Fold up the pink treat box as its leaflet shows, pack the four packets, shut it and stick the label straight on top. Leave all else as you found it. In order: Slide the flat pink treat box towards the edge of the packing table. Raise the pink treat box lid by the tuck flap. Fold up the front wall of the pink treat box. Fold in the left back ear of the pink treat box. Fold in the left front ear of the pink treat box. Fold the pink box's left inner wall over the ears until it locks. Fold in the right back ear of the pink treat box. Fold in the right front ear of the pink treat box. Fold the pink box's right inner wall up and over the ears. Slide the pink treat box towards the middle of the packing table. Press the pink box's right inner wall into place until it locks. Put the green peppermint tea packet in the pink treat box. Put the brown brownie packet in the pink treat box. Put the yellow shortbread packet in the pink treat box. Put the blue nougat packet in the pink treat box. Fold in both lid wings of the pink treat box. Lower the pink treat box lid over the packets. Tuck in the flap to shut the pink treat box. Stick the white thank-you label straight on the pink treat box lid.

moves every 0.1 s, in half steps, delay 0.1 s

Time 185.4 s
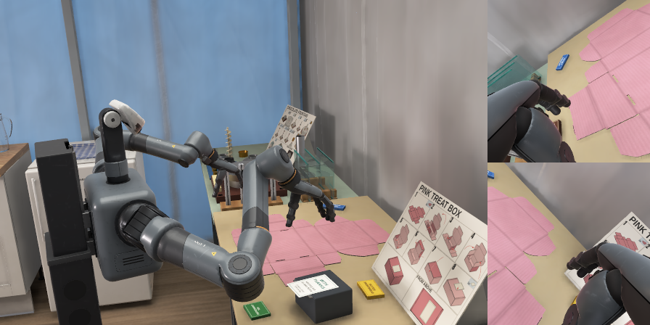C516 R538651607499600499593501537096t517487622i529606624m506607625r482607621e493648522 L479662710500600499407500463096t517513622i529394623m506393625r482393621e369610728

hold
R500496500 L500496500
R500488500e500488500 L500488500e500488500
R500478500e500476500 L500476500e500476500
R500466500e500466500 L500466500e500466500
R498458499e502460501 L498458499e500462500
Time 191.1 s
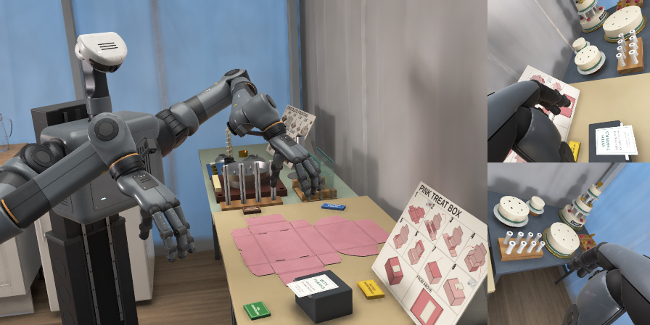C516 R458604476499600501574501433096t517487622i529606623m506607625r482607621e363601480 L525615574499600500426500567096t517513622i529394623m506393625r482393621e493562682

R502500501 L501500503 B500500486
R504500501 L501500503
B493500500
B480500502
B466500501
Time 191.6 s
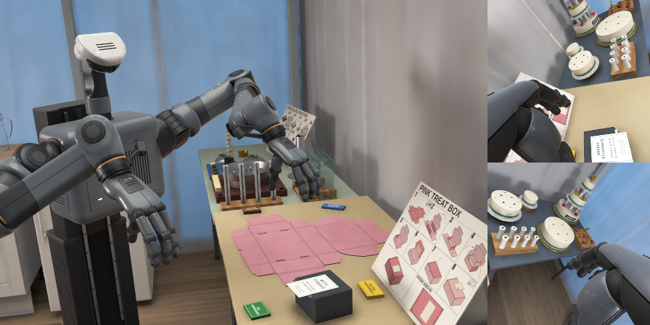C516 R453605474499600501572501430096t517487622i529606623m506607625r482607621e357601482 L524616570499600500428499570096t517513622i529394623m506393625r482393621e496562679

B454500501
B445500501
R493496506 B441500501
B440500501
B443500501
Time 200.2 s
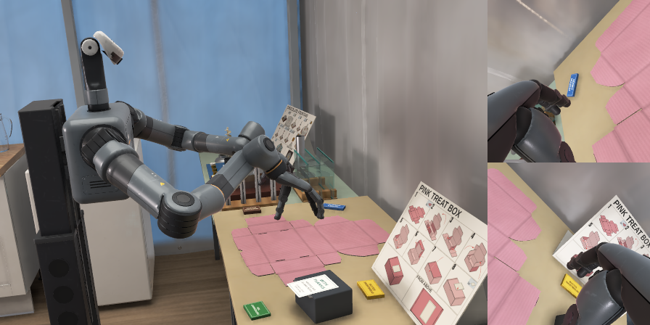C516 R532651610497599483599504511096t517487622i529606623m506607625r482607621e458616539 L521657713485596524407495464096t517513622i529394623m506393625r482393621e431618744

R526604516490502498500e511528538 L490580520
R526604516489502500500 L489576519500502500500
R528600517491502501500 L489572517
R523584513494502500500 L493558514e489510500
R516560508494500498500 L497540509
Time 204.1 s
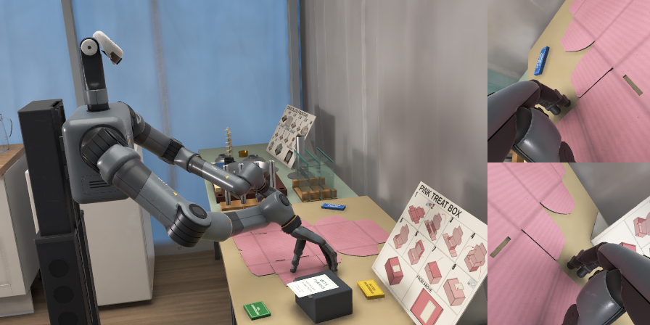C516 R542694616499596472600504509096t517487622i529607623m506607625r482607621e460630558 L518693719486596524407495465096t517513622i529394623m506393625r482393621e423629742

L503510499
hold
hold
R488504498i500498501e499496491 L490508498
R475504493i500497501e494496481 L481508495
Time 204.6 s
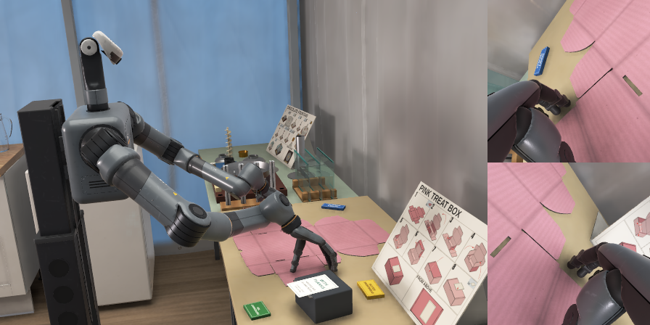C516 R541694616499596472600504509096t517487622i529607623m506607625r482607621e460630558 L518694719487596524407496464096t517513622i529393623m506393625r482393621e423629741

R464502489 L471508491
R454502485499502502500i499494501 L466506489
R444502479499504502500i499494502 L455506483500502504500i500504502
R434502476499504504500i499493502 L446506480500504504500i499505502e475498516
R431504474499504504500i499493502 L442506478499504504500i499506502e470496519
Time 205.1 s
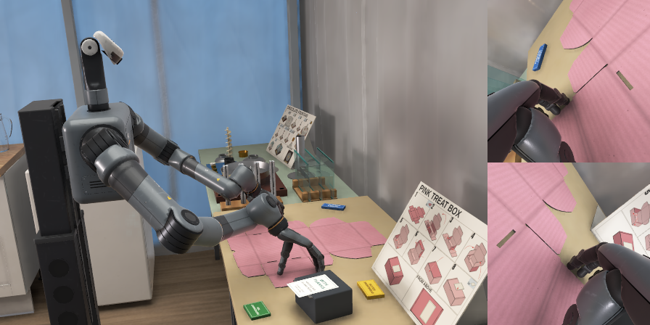C516 R530694612498596472600504507096t517487622i529605623m506607625r482607621e455631551 L510694716487596524406496466096t517513622i529390622m506393625r482393621e419630744

R430504476499504504500i499491503 L441506476499504504500e468500516
R428504475499504504500i499492502 L439506475499504504500i499506502e468502512
R429506473499504504500i499491502 L439508475500504504500i499507502e468502512
R431506474499504504500 L438508477500504504500i499507503e471500510
R429506473499504504500i499493502 L438508477499504504500
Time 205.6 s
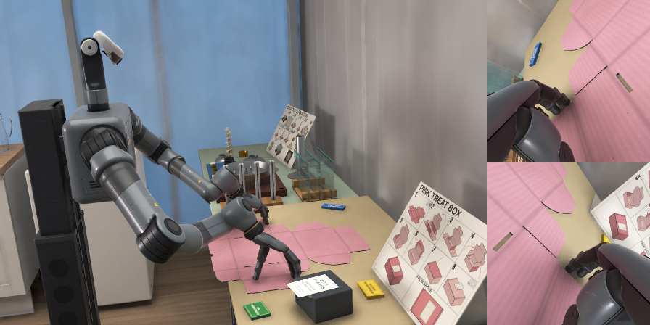C516 R512693606498596473600503504096t517487622i528600625m506607625r482607621e445631540 L495694709488596525405496469096t517513622i529392622m506393625r482393621e410629748

R429508473499504504500i499492502 L440508478499504504500i499507503
R431508474499504504500i499493501e465490468 L441506476500504504500
R436506476498504506500i499494501e470488472 L446506478i499507502
R446506480e474490478 L455506483500502506500
R466508487 L474508490498502506500
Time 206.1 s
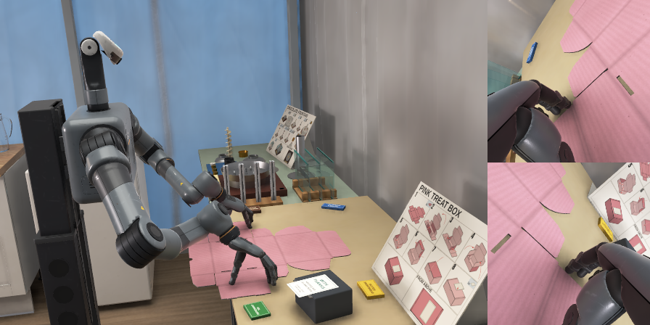C516 R495693599497596473600503500096t517487622i528598625m506607625r482607621e435629531 L480694703489596526404497472096t517513622i529397625m506393625r482393621e402630750

L488508498i500501500
Li500499500
hold
R497506497 L498506499i500498499
R499500497 L506490500
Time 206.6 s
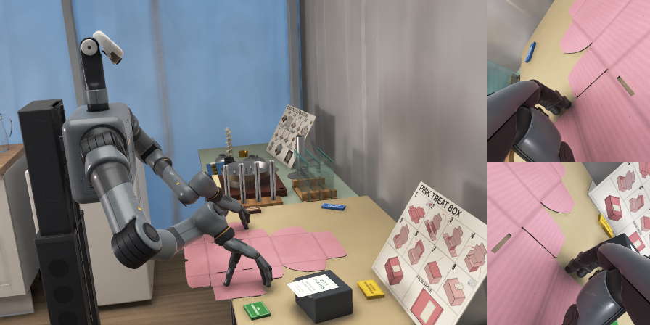C516 R492693598497596473600503500096t517487622i528599625m506607625r482607621e433628529 L478694702489596525404496473096t517513622i529396624m506393625r482393621e400629751

R501492498i499493501 L518474498499502502500i500499500
R501486498501498503500 L540474489496506499500i500496499
R501482498503496499500i500504500 L563484479493510495500
R496488494506494496500i501511498 L583490471492512493500i500497499e551504483
R491494495508490495500i501511497 L595492469491514490500
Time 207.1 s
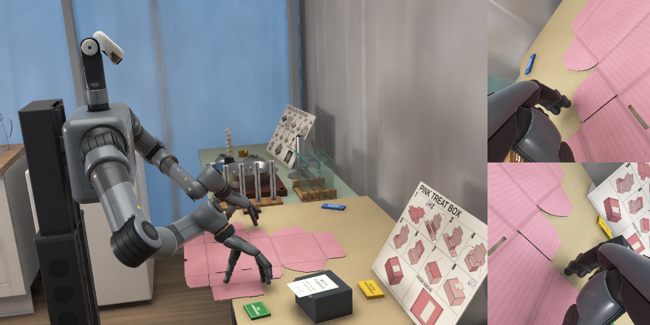C516 R492690598498597475600503503096t517487622i528599626m506607625r482607621e432626527 L491689698493597522402498479096t517513622i529395624m506393625r482393621e408630748

R488498493511486493500 L600492467489516489500
R486498493512484492500 L598492466487516489500
R483498489514482490500 L597492468488516487500
R481496489516480491500 L597492468490516488500e552498470
R481498489514480490500 L600492467489516489500e555494467
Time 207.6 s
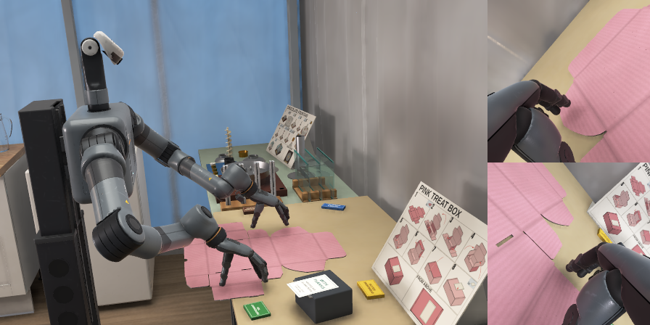C516 R489690596507599485599495517096t517487622i529602625m506607625r482607621e426619520 L516687690504599513400505492096t517513622i529394624m506393625r482393621e420631742

R482498491514480490500 L600494467489514489500e554496463
R484500492514482492500 L599494469488514487500e551496459
R486500493514486492500 L595494469488514487500
R489500494508488495500 L577494476491512490500
R493500495506492496500 L556496482494510493500
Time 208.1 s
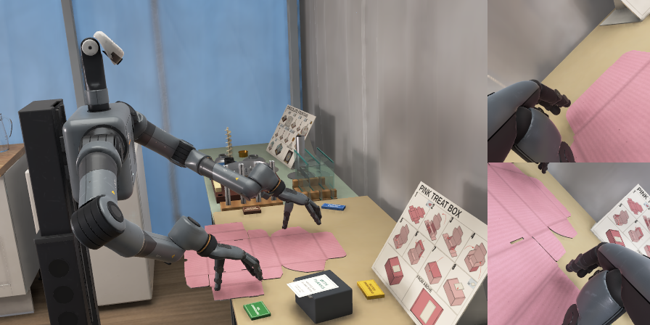C516 R485689594517599500593484532096t517487622i529602625m506607625r482607621e417607513 L545685681515599501401515506096t517513622i529394624m506393625r482393621e437629729

R497500497 L529498492
L508500496499502497500
L500500500499500497500
hold
Li500499500
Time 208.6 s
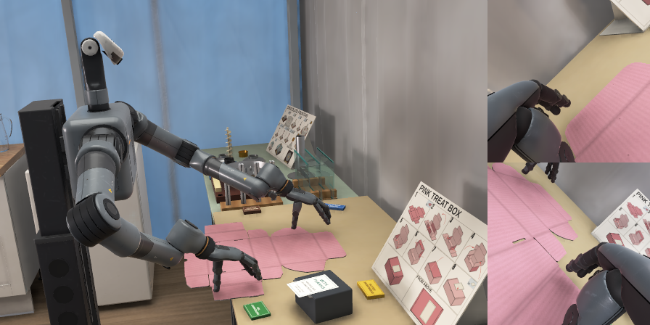C516 R484689594518598502593482533096t517487622i529602625m506607625r482607621e416606513 L549685679517599498402517508096t517513622i529394624m506393625r482393621e439628727

Lt517491502i501493497m500497500
Lt548462498i502485493m500484497r499493497
Lt559432480i503471481m500473492r498480491
Lt537413460i503471478m500467484r497475487
Lt495419455i502482484m500476485r497474482
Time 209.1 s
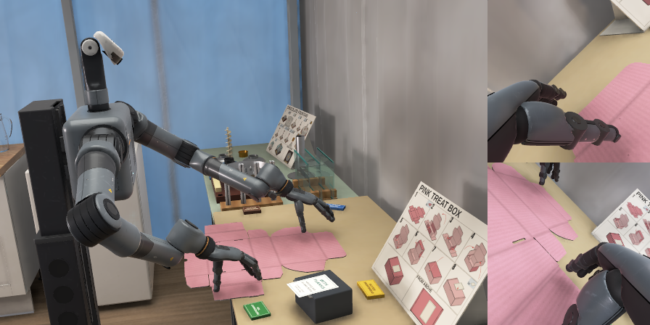C516 R484689594518598502593482533096t517487622i529602625m506607625r482607621e416606513 L549685679517599499402517508065t582448604i532368608m506365616r480374613e439629727

Lt477449471r498486489
Lt486483491i501496495m500492492r499491491
Lt494496499i500503501m500498498r500497497
Lt500501501i497524509m500517510r501508506
Lt501503502i496545506m500544514r503532515
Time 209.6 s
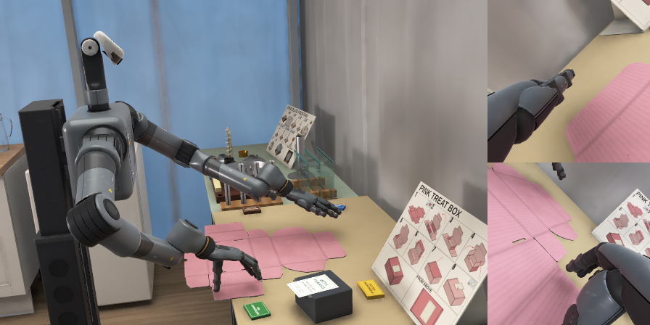C516 R484689594518598502593482533096t517487622i529602625m506607625r482607621e416606513 L549685679517599499402517508021t564400576i532371610m506355609r479360602e439629727

Lt502503503i496546497m500553506r505550509
Lt503504503i498529490m500541495r504548497
Li499512494m500521493r502528493
Lm500509496
Lr500504498
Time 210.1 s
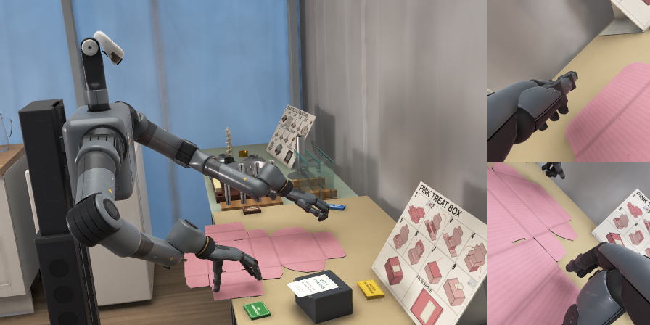C516 R484689594518598502593482533096t517487622i529602625m506607625r482607621e416606513 L549685679517599499402517508000t566405579i527419605m506413612r484418607e439629727

L502500501
R500502500 L514506497
R500506500 L531514492
R500510500 L551522489
R500510500 L564530488
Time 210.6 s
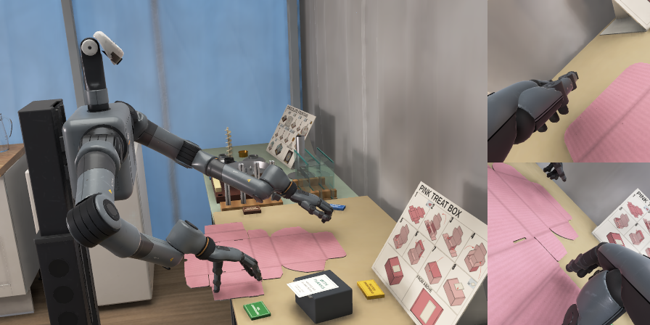C516 R484690594518598502593482533096t517487622i529602625m506607625r482607621e416606513 L554687679517599498402517508000t567405580i527419605m506415611r484421606e441628724

R500510500 L557534489
R498510499 L541540492
R498508499 L524540498
R497506501 L513534500
R499506502 L506520502
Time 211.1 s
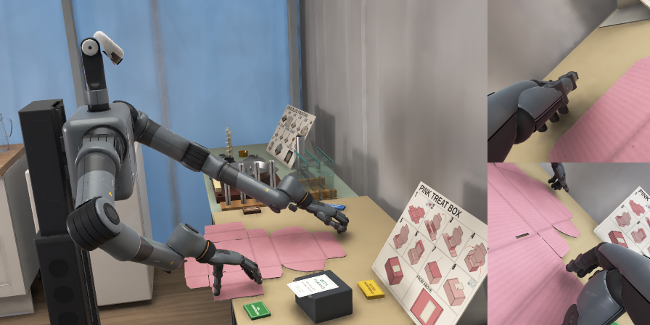C516 R484692594518598502593482533096t517487622i529602625m506607625r482607621e416608513 L565697677517599498402517508000t567405580i527419605m506415611r484421606e451626705

R500504500
L500502500
hold
Rt501500500
hold
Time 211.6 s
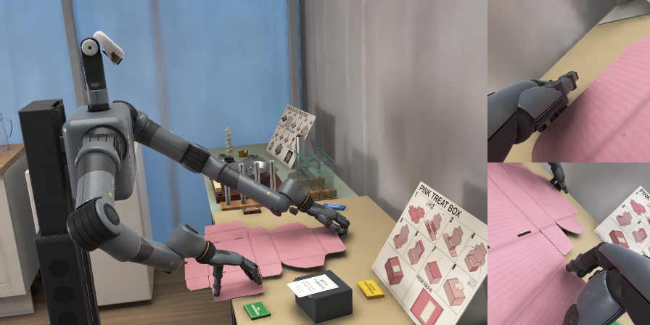C516 R484693594518598502593482533096t517487622i529602625m506607625r482607621e416609514 L566699677517598498402517508000t567405580i527419605m506415611r484421606e451626701

hold
hold
L498500499
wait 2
Rt501500500
hold
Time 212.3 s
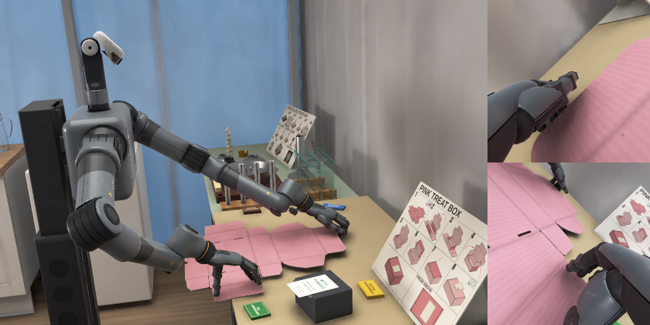C516 R484693594518598502593483533096t517487622i529602625m506607625r482607621e416609514 L566699676517598498402517508000t567405580i527419605m506415611r484421606e451627701

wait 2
R500504500
R500508500t502500500
R500510500
R500510500
R500510500
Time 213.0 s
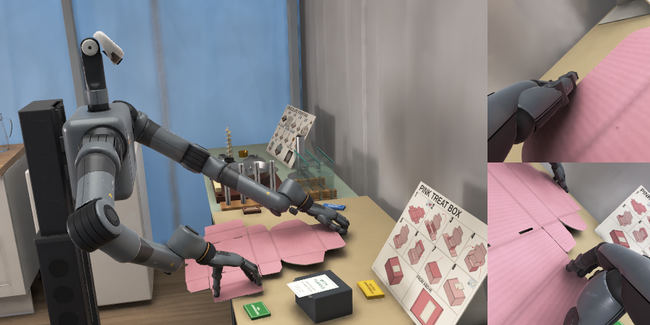C516 R484694594518598502593482533096t517487621i529602625m506607625r482607621e416609514 L566699676517598498402517508000t567405580i527419605m506415611r484421606e451627701

R500512500
Rt501501500
Rt502502500
Rt502503500
Rt502504501i500504499
Rt502506502i501505499
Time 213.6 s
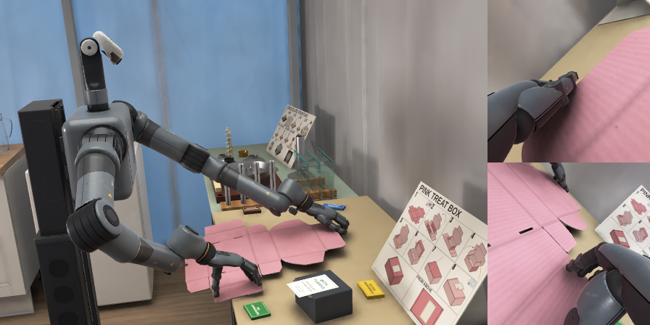C516 R484694594518598502593483533096t517486621i529602625m506608624r482607621e416609514 L565698676517598498402517508000t567405580i527419605m506415611r484421606e451627701

R502514501t502507503
Rt502507502i500501500m500499501
R500514500 L498500499
Rt502505501 L484498496502496501500
L472496494502494501500
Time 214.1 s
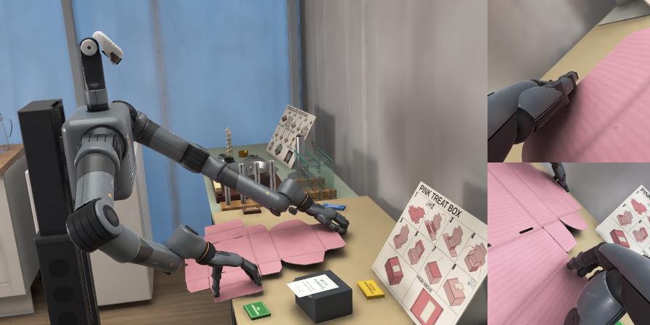C516 R484694594518598502593483533096t517488621i529606623m506608624r482607621e416610514 L565698676517598498402518508000t567405580i527419605m506415611r484421606e451627702

L472488494500492500500
Rm500497501 L479478492500492500500e486504537
R502512501 L493472491
Rt503504501 L503474493499498502500
Rm500496501 L505484493
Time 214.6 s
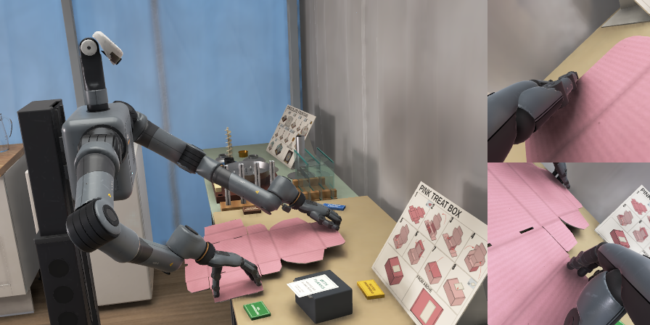C516 R484694594518598501593483533096t517488622i529606623m506609624r482607621e416609514 L559693675518598501402518502000t567405580i527419605m506415611r484421606e447629711

hold
Rm500496501
hold
Rm500495501 L502502501
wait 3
Rm500494501
hold
Rt503504501
R502514501
Rm500494501
R502514501502500501500
hold
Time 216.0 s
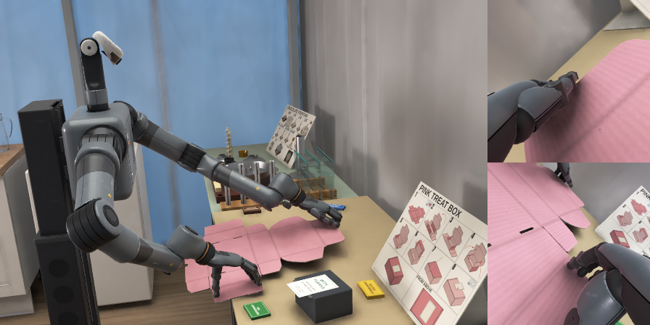C516 R484694594518598502593482533096t517487621i529606623m506608624r482607621e416609514 L559691674517599500401517501000t567405580i527419605m506415611r484421606e447629712

Rm500494502
hold
Rm500493502
hold
hold
hold
Rm500493501
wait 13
R504514500499500508500
R506516500498500516500
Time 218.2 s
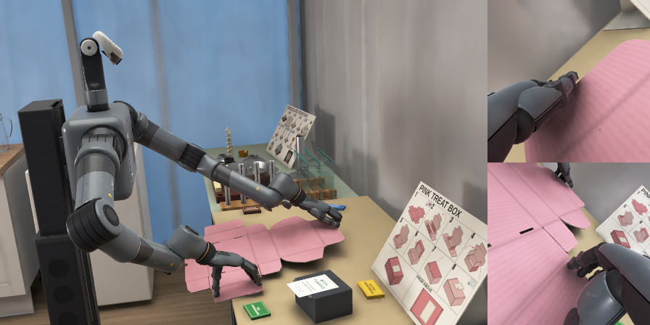C516 R484694594517599502593484534096t517487621i529606623m506607624r482607621e416609514 L559691674517599500401517501000t567405580i527419605m506415611r484421606e447629712

R509516499499502521500t503504501
R509516499500502522500
R506514500499500515500
hold
R497514497t500503500m500497502
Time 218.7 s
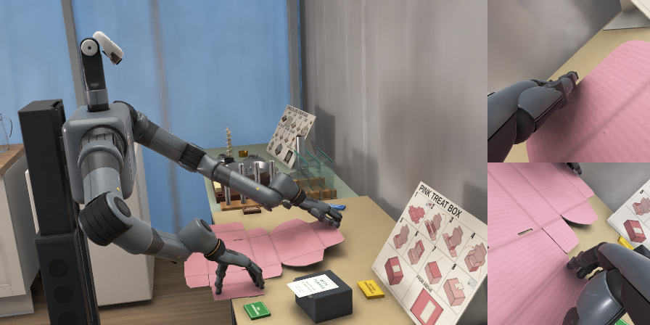C516 R486694594502600500594498534096t520490622i529606623m506604624r482607621e422606514 L559691674517599500401517501000t567405580i527419605m506415611r484421606e447629712

Rm500498502 Li500500499
Rm500499502
Rt499502501m500499501
hold
Rm500500501
Rt498502501
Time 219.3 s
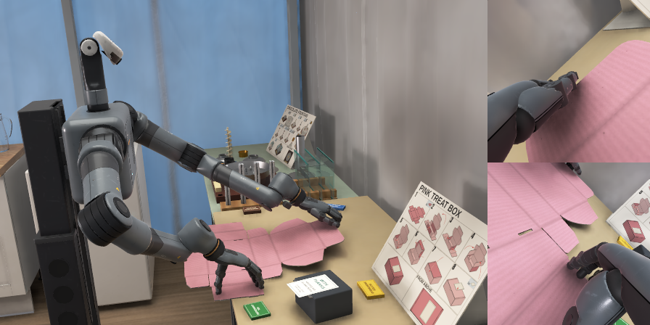C516 R485694594503600501594497534096t519490622i529606623m506604625r482607621e422606514 L559691674517599500401517501000t567405580i527419604m506415611r484421606e447629712

Rt498502500 L499488497
Rm500501500 L491468495500498500500i500500501
Rm500502500 L482442491
Rt498502500 L473418488500498500500
Rm500503500 L463406484501496498500
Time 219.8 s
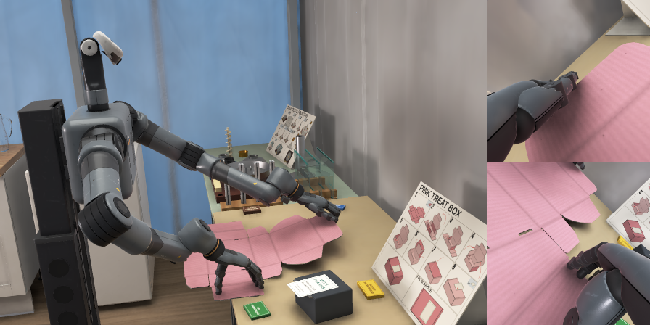C516 R485694594503600501594497534096t518491622i529606623m506605625r482607621e422606514 L556681673517598500402517500000t567405580i527419605m506415611r484421606e445628718

Rt498502500 L456406481501496498500e486486542
L448412479500494496500e486488537
L441416476500494496500i500501499e486494531
Rm500503501 L433422475501494496500e486498525
L427428473501492496500e487500517
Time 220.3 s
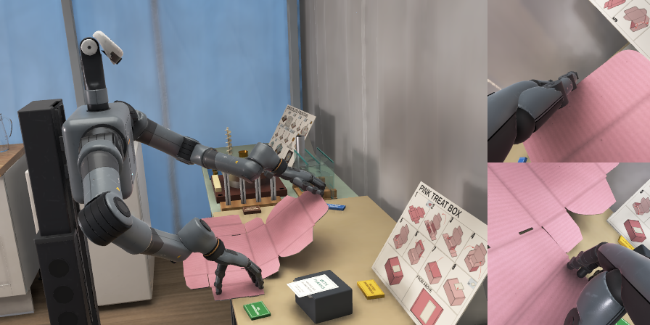C516 R485694594502600501594498534096t517492622i529606623m506606624r482607621e422606514 L542657668521598501402521495000t567405580i527418605m506415611r484421606e441626728

L421434471501490496500e489502511
Rm500503500 L418442469501490496500e492506505
L414452468501490496500i500502500e492512499
Rt500501501 L407460468501490496500e494514493
Rm500504500 L415468470501490496500e496514488
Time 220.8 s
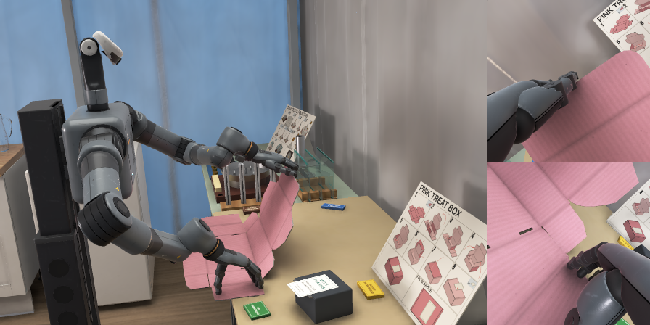C516 R485694594502600501594497534096t517492622i529606623m506606625r482607621e422606514 L521641661526596504404526487000t566405580i527419605m506415611r484421606e438627730

L434478476501492496500e501510485
L460488481
Rm500504499 L486496491502498501500i500499500
Lr500501500
Rm500504499
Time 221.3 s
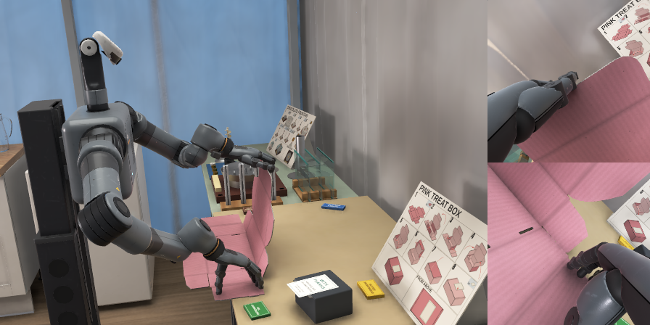C516 R485694594502600501594498534096t517492623i529606623m506607625r482607621e422606514 L506635656529595506406530481000t566405580i527420605m506415611r484420606e438629728

Rt501500499m500503500
L501502498r500502499
Rt501501500
L503504497
L504504495
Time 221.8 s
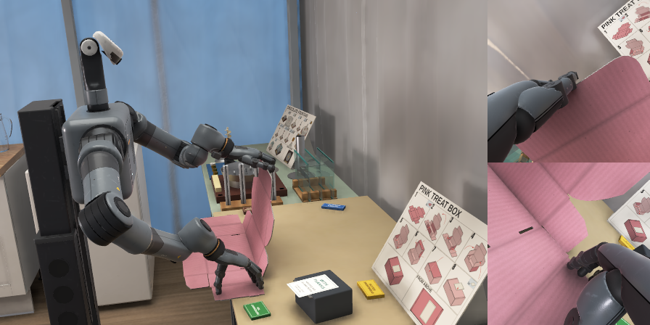C516 R485694594502600500594498534096t517491622i529606623m506608624r482607621e422606514 L506635656529596506406529481000t566405580i527419605m506415611r484421605e438630727

Lr500501500
Rm500502501
Rt501501501
hold
Rt502501500m500501500
hold
R501516496 Lr500501500
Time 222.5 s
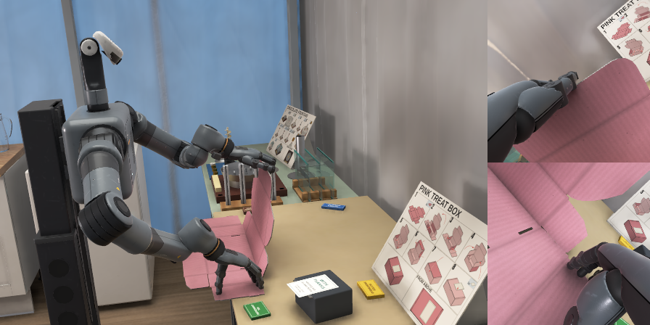C516 R485694594502600500594498534096t517492623i529606623m506608625r482607621e422606514 L506635656529596506406529481000t566405580i527419605m506415611r484421605e438630727

R503514497 B498500500
R508514496 B496500500
R510514497 B495500500
R511514498 B494500500
R515514499 B493500500
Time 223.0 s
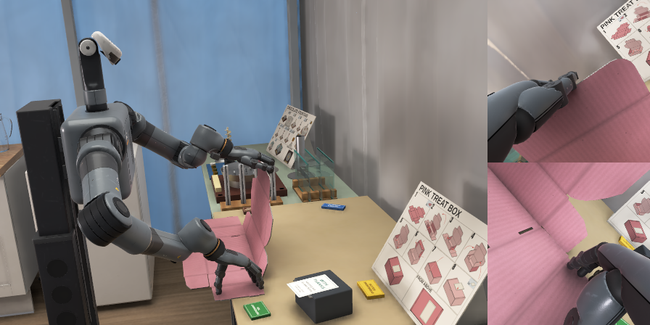C516 R485694594502600500594498535096t517491622i529606623m506608624r482607621e422607514 L505635656529596506406529481000t566405580i527419605m506415611r484421606e437630727

R518514498 B492500500
R518514498m500501501 B491500500
R520514499 B490500500
R520514499m500500501 B490500500
R520514499 B490500500
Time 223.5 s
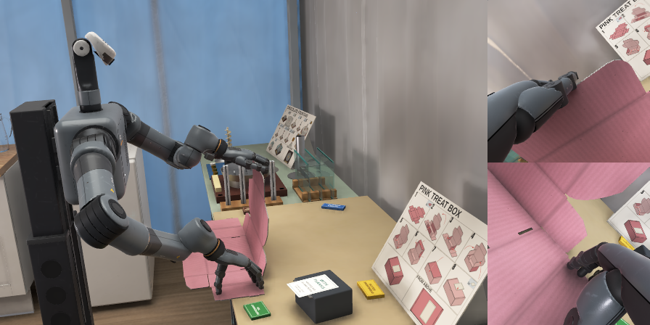C516 R485694594502600500594498535096t517491622i529606623m506608625r482607621e419608515 L500635655529596506406529481000t566405580i527419605m506415611r484421606e432630726

R520514499 B490500500
R520514499 B490500500
R520514499 B490500500
R518514498 B491500500
R516514497 B492500500
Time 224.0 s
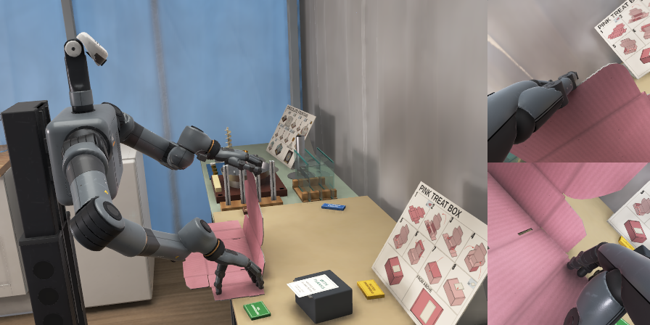C516 R485694594502600500594498535096t518492622i529606623m506608625r482607621e417610515 L495635654529596506406529481000t566405580i527419605m506415611r484421606e427630725

R513514499m500499500 Lr500501500 B493500500
R511514498 Lr500501500 B494500500
R510514497 Lr500500501 B495500500
R508514496m500498501 Lr500500501 B496500500
Lr500500499
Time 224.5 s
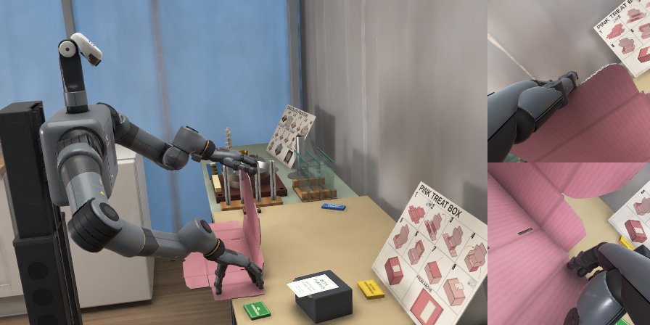C516 R485694594502600500594498535096t518492622i529606623m506608624r482607621e415611516 L491635654529596506406529481000t566405580i527419605m506415611r484421606e423630725

Lr500501499
R501514496 B499500500
R505514498m500497501 B497500500
R508514496 B496500500
R510514497 B495500500
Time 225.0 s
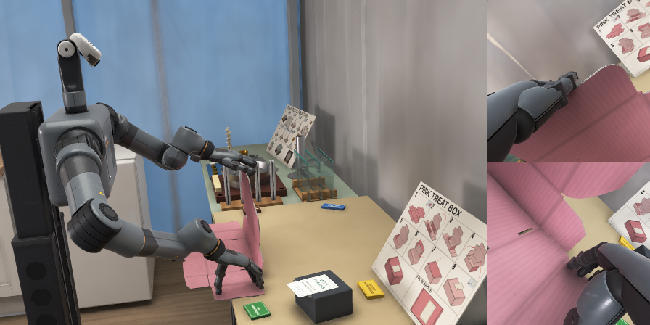C516 R485694594502600500594498535096t518491622i529606623m506608624r482607621e415611516 L490635653529596506406529481000t566405580i527419605m506415611r484421606e422630725

R511514498 B494500500
R514514497 B492500500
R516514497 Lr500502499 B491500500
R516514497501504503500t501502501 B490500500
R518514498 B490500500
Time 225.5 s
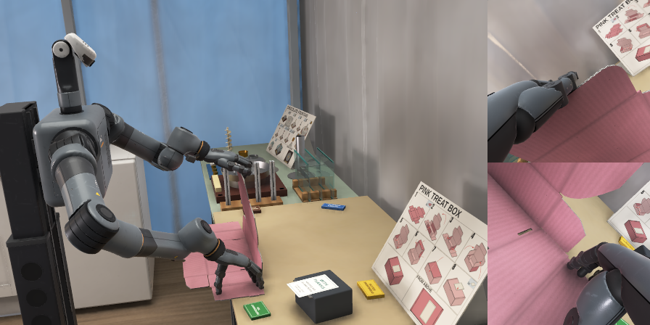C516 R485694594502600500594498535096t518491622i529606623m506607624r482607621e413612517 L486635653529596506406529481000t566405580i527419605m506415611r484421606e419630724

R518514498 B490500500
R518514498 B490500500
R518514498m500497501 B490500500
R516514497e512502507 B490500499
R516514497 B491500499
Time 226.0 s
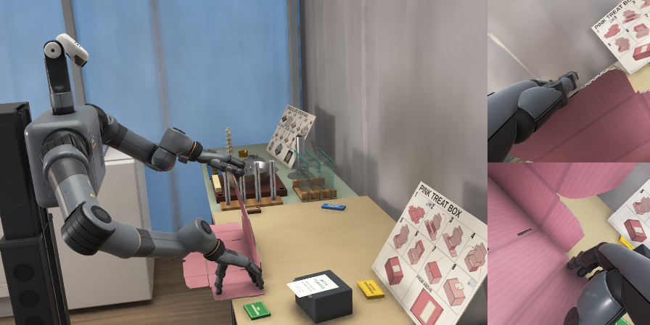C516 R485694594502600501594498535096t517492622i529606623m506608624r482607621e411613518 L480635652529596506406529481000t566405580i527419605m506415611r484422605e412630723

R514514497 B492500500
R511514498m500496501 Lr500500501 B493500500
R510514497 B494500500
R507514498 B496500500
B497500500
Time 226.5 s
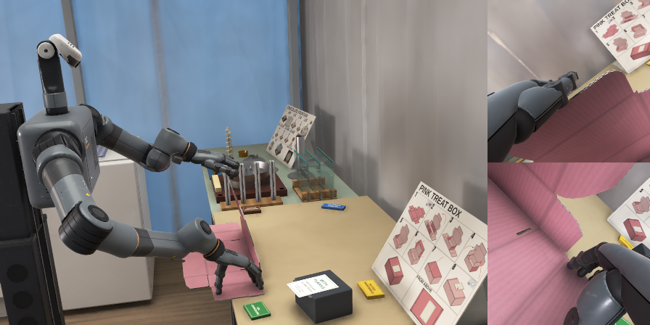C516 R485694594501600501594498534096t518492623i529606623m506607624r482607621e409613519 L476635651529596506406529481000t566405580i527419605m506415611r484421606e409629723

R501514498
Lr500501499 B499500500
R501514496 B498500500
R505514498 B496500500
R508514496 B495500500
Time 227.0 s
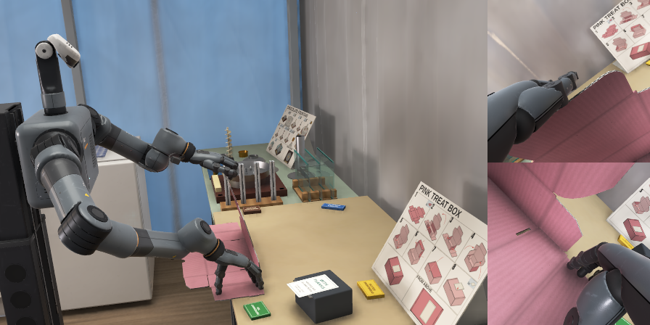C516 R485694594501600501594498534096t518492622i529606623m506607624r482607621e409613519 L476635651529596506406529481000t566405580i527419605m506415611r484421606e408629722

R511512498 B493500500
R513512499 B492500500
R515512499 B491500500
R517512500 B490500500
R518512498 B490500500
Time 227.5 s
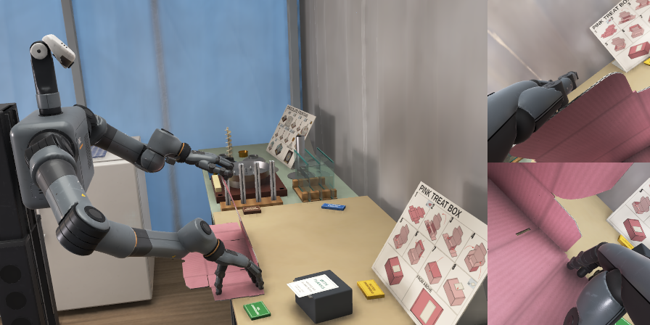C516 R485694594501600501594498534096t518492622i529606623m506607624r482607621e407614520 L472635651529596506406529481000t566405580i527419605m506415611r484421605e404629722

R515512499 B490500500
R515512499 B491500500
R513512499 B492500500
R510512497 B494500500
R507512498 B495500500
